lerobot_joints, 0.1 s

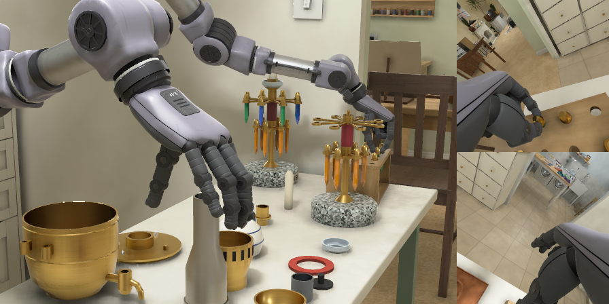R joints 25 25 86 26 -74 -2, 600 -441 270, 0 0 -100, 100 0 0, 96, tips 15 -12 123, 26 105 124, 5 106 125, -16 106 122, -40 102 103. L joints 16 36 58 28 -43 12, 506 631 124, 0 0 -100, -89 -45 0, 0, tips 14 -36 124, 21 -57 125, 5 -44 72, -11 -40 64, -27 -37 58. Torso joints 706. Base. Camera 989 -1107 506, -45 86 -22, 88 47 1
{"right_j1.pos": 25.3, "right_j2.pos": 25.3, "right_j3.pos": 85.8, "right_j4.pos": 25.7, "right_j5.pos": -74.4, "right_j6.pos": -1.9, "right_grip.pos": 100, "right_thumb_x.pos": 15.0, "right_thumb_y.pos": -12.0, "right_thumb_z.pos": 123.1, "right_index_x.pos": 25.9, "right_index_y.pos": 105.4, "right_index_z.pos": 124.4, "right_middle_x.pos": 5.0, "right_middle_y.pos": 106.3, "right_middle_z.pos": 125.3, "right_ring_x.pos": -16.1, "right_ring_y.pos": 106.2, "right_ring_z.pos": 121.7, "right_little_x.pos": -39.7, "right_little_y.pos": 102.0, "right_little_z.pos": 103.2, "left_j1.pos": 15.9, "left_j2.pos": 36.3, "left_j3.pos": 58.2, "left_j4.pos": 28.1, "left_j5.pos": -43.3, "left_j6.pos": 11.7, "left_grip.pos": 0, "left_thumb_x.pos": 13.7, "left_thumb_y.pos": -36.1, "left_thumb_z.pos": 123.6, "left_index_x.pos": 21.3, "left_index_y.pos": -57.0, "left_index_z.pos": 124.6, "left_middle_x.pos": 5.0, "left_middle_y.pos": -43.6, "left_middle_z.pos": 72.1, "left_ring_x.pos": -11.4, "left_ring_y.pos": -40.2, "left_ring_z.pos": 64.0, "left_little_x.pos": -27.0, "left_little_y.pos": -37.4, "left_little_z.pos": 57.5, "t1.pos": 705.5, "forward.pos": 0.0, "left.pos": 0.0, "turn_left.pos": 0.0}

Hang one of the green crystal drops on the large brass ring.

{"right_j1.pos": 25.3, "right_j2.pos": 25.2, "right_j3.pos": 85.8, "right_j4.pos": 25.6, "right_j5.pos": -74.4, "right_j6.pos": -1.9, "right_grip.pos": 100, "right_thumb_x.pos": 15.0, "right_thumb_y.pos": -12.0, "right_thumb_z.pos": 123.1, "right_index_x.pos": 25.9, "right_index_y.pos": 105.4, "right_index_z.pos": 124.4, "right_middle_x.pos": 5.0, "right_middle_y.pos": 106.3, "right_middle_z.pos": 125.3, "right_ring_x.pos": -16.1, "right_ring_y.pos": 106.2, "right_ring_z.pos": 121.8, "right_little_x.pos": -39.7, "right_little_y.pos": 102.0, "right_little_z.pos": 103.2, "left_j1.pos": 13.4, "left_j2.pos": 39.3, "left_j3.pos": 66.0, "left_j4.pos": 28.9, "left_j5.pos": -48.4, "left_j6.pos": 15.4, "left_grip.pos": 1, "left_thumb_x.pos": 16.7, "left_thumb_y.pos": -49.1, "left_thumb_z.pos": 119.6, "left_index_x.pos": 20.3, "left_index_y.pos": -45.0, "left_index_z.pos": 120.6, "left_middle_x.pos": 5.0, "left_middle_y.pos": -43.6, "left_middle_z.pos": 69.1, "left_ring_x.pos": -11.4, "left_ring_y.pos": -40.2, "left_ring_z.pos": 61.0, "left_little_x.pos": -27.0, "left_little_y.pos": -37.3, "left_little_z.pos": 55.8, "t1.pos": 705.6, "forward.pos": 0.0, "left.pos": 0.0, "turn_left.pos": 0.0}
